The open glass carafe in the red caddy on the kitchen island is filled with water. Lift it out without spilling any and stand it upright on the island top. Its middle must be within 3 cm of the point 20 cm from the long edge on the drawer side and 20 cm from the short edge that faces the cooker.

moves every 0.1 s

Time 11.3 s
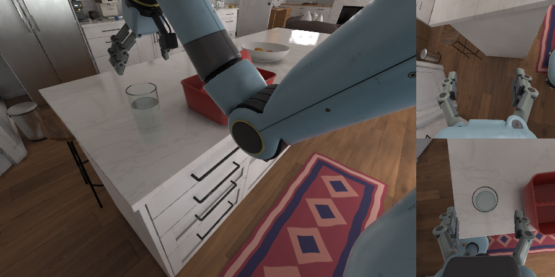C540 R463533364467587537574500567104e526537304 L363552269505573568576541450104e417536181

hold
hold
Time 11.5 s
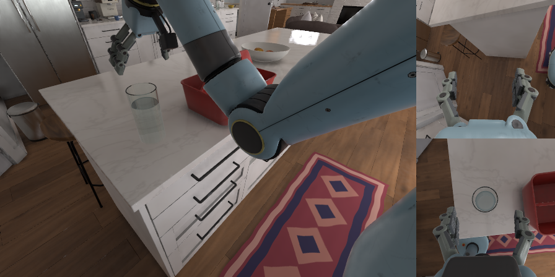C540 R463533364467587537574500567104e526537304 L363552269505573568576541450104e417536181

hold
hold
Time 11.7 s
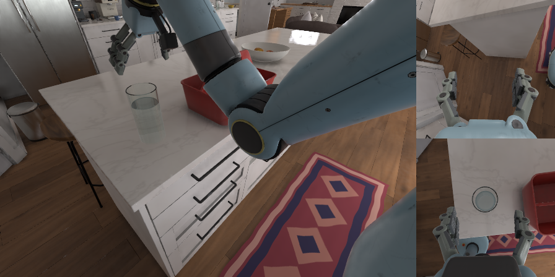C540 R463533364467587537574500567104e526537304 L363552269505573568576541450104e417536181

hold
hold
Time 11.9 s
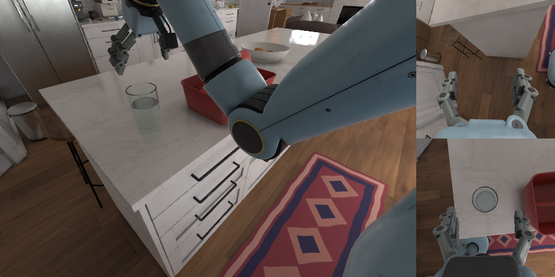C540 R463533364467587537574500567104e526537304 L363552269505573568576541450104e417536181

done
